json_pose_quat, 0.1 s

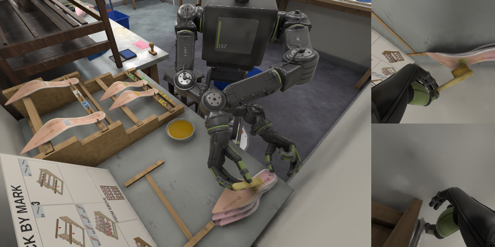R 573 218 831, 96 -2 -27, 4 100 9, 40, tips 14 19 124, 24 74 125, 7 74 125, -10 40 66, -22 39 60. L 693 80 941, 60 80 -7, -51 44 74, 3, tips 15 -40 124, 21 -57 124, 4 -60 125, -12 -59 123, -28 -65 110. Base. Camera 924 -16 1387, -65 -16 -75, -23 97 -1
{"right": {"position": [0.573, 0.218, 0.831], "rotation": [0.605, 0.043, 0.795, 0.023], "gripper": 0.040, "thumb": [0.014, 0.019, 0.124], "index": [0.024, 0.074, 0.125], "middle": [0.007, 0.074, 0.125], "ring": [-0.010, 0.040, 0.066], "little": [-0.022, 0.039, 0.060]}, "left": {"position": [0.693, 0.080, 0.941], "rotation": [0.433, -0.034, 0.731, 0.527], "gripper": 0.003, "thumb": [0.015, -0.040, 0.124], "index": [0.021, -0.057, 0.124], "middle": [0.004, -0.060, 0.125], "ring": [-0.012, -0.059, 0.123], "little": [-0.028, -0.065, 0.110]}, "base": [0.000, 0.000, 0.000]}

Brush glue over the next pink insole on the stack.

{"right": {"position": [0.573, 0.218, 0.830], "rotation": [0.604, 0.044, 0.796, 0.024], "thumb": [0.018, 0.019, 0.125], "little": [-0.021, 0.039, 0.060]}, "left": {"position": [0.678, 0.072, 0.934], "rotation": [0.433, -0.034, 0.730, 0.527], "gripper": 0.000, "thumb": [0.018, -0.059, 0.117], "index": [0.020, -0.048, 0.121], "middle": [0.004, -0.058, 0.126], "ring": [-0.012, -0.055, 0.122], "little": [-0.028, -0.064, 0.110]}}
